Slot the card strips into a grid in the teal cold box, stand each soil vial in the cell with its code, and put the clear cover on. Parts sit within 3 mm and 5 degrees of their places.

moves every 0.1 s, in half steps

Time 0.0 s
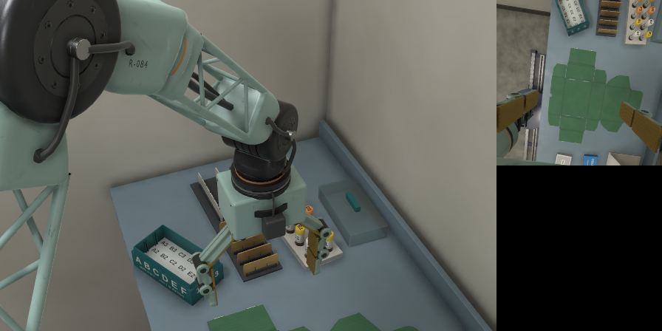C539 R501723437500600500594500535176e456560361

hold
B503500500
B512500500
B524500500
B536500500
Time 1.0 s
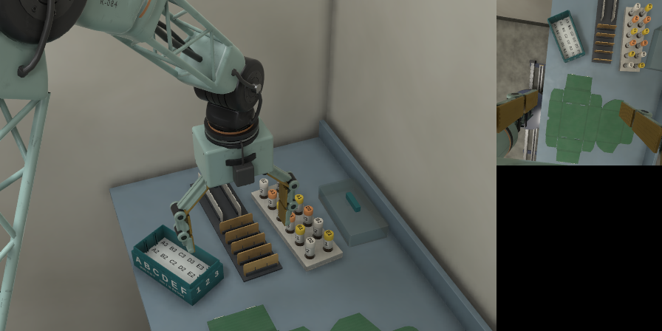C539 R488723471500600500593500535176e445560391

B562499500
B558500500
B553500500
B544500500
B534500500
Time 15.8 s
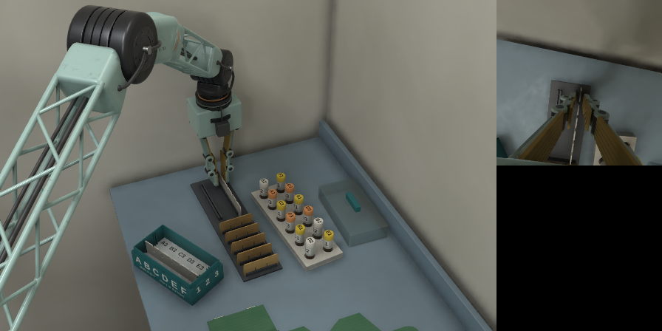C539 R472786587500600500592500540018e440636494

hold
hold
hold
hold
R500494500
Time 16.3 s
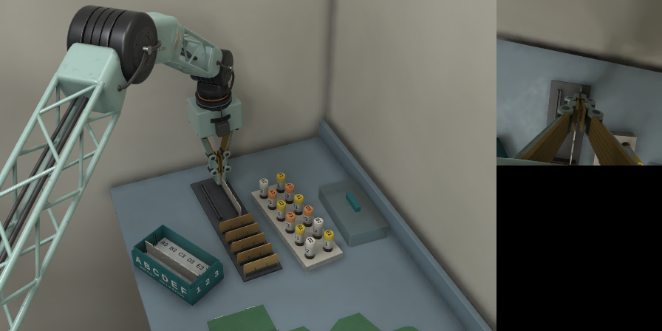C539 R472786587500600500592500540001e440636494

R499472502
R498444499
R496416492500498500500
R489406477500494500500
R473428445497488500500
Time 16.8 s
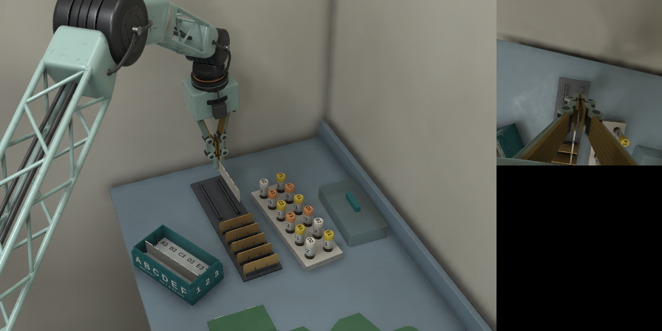C539 R470768584501600502590499543001e438624489

R459466415497482500500
R450494396497480500500
R449498390496480502500
R449498390493478502500
R448502392493478502500
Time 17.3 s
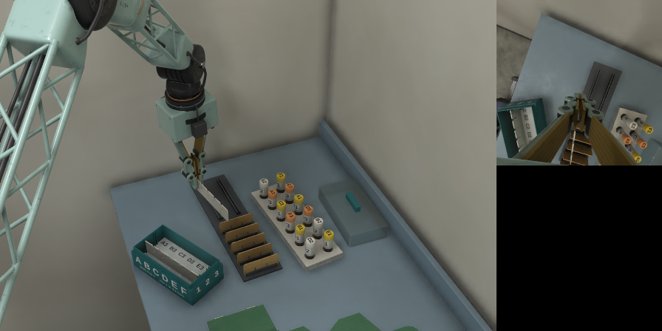C539 R458766558501600502581498559001e431601476

R450500393494478501500
R450500393494478501500
R450500393493480502500
R450502396493480502500
R458504409496482502500
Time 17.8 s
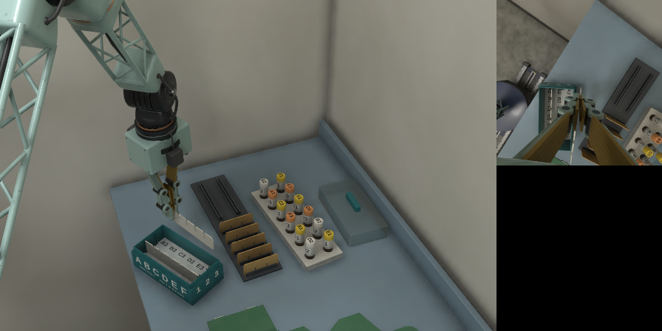C539 R445766530501600502568498573001e425586464

R465506427496484502500
R479514457
R491520481
hold
R500506500
